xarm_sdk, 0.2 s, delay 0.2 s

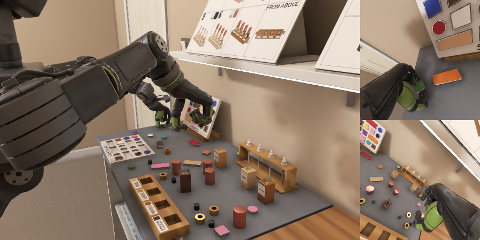R 411 -309 212, 0 1 -100, 100 2 0, 18, tips 17 24 106, 17 70 108, 6 43 74, -10 40 66, -21 39 60. L 569 323 0, 0 0 -100, -83 -56 0, 18, tips 17 -24 107, 17 -70 108, 6 -44 74, -10 -40 66, -22 -39 59. Base. Camera 126 -876 448, 38 87 -31, 91 -42 -4
right.set_servo_cartesian([410.9, -308.8, 212.2, 179.8, -0.4, 90.9])
right.set_gripper_position(156)
right.move_thumb(16.7, 24.2, 106.0)
right.move_index(16.8, 70.4, 107.6)
right.move_middle(6.1, 43.2, 74.0)
right.move_ring(-10.0, 40.0, 65.8)
right.move_little(-21.2, 39.4, 59.5)
left.set_servo_cartesian([569.5, 323.1, -0.4, 180.0, -0.2, -55.9])
left.set_gripper_position(161)
left.move_thumb(16.9, -23.8, 106.7)
left.move_index(16.8, -70.4, 107.9)
left.move_middle(6.4, -43.6, 74.2)
left.move_ring(-9.9, -40.3, 66.1)
left.move_little(-21.7, -39.4, 59.4)
base.move(0.0, 0.0, 0.0)

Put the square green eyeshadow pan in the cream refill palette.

right.set_servo_cartesian([411.0, -308.8, 212.2, 179.8, -0.4, 90.9])
right.move_index(16.6, 70.4, 107.5)
right.move_middle(6.2, 43.1, 74.1)
right.move_ring(-10.1, 39.9, 65.8)
right.move_little(-21.6, 39.7, 59.4)
left.set_servo_cartesian([569.6, 323.2, -0.2, 180.0, -0.2, -55.9])
left.set_gripper_position(110)
left.move_thumb(16.8, -26.5, 105.8)
left.move_index(17.0, -66.1, 106.9)
left.move_middle(6.4, -43.6, 74.3)
left.move_ring(-9.9, -40.3, 66.2)
left.move_little(-21.5, -39.4, 59.4)
base.move(-0.1, 0.0, 0.0)
